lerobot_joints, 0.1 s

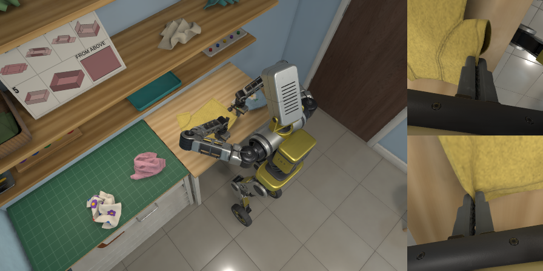R joints 91 27 -122 99 -95 59 -25, 416 -116 812, 1 0 -100, 99 14 1, 4. L joints 95 36 -122 122 -102 64 6, 331 126 847, 0 0 -100, -99 -14 0, 3. Torso joints 420. Base. Camera -242 702 2303, 40 -31 -86, -64 -77 -3
{"right_j1.pos": 91.4, "right_j2.pos": 27.5, "right_j3.pos": -121.8, "right_j4.pos": 99.3, "right_j5.pos": -94.6, "right_j6.pos": 59.1, "right_j7.pos": -25.4, "right_grip.pos": 3, "left_j1.pos": 95.4, "left_j2.pos": 35.8, "left_j3.pos": -121.5, "left_j4.pos": 122.1, "left_j5.pos": -102.1, "left_j6.pos": 63.7, "left_j7.pos": 6.2, "left_grip.pos": 3, "t1.pos": 419.9, "forward.pos": 0.0, "left.pos": 0.0, "turn_left.pos": 0.0}

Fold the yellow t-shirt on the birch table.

{"right_j1.pos": 93.5, "right_j2.pos": 29.0, "right_j3.pos": -121.0, "right_j4.pos": 103.9, "right_j5.pos": -94.0, "right_j6.pos": 60.5, "right_j7.pos": -22.4, "right_grip.pos": 0, "left_j1.pos": 98.7, "left_j2.pos": 39.4, "left_j3.pos": -119.9, "left_j4.pos": 125.7, "left_j5.pos": -99.8, "left_j6.pos": 64.9, "left_j7.pos": 4.1, "left_grip.pos": 0, "t1.pos": 420.0, "forward.pos": 0.0, "left.pos": 0.0, "turn_left.pos": 0.0}
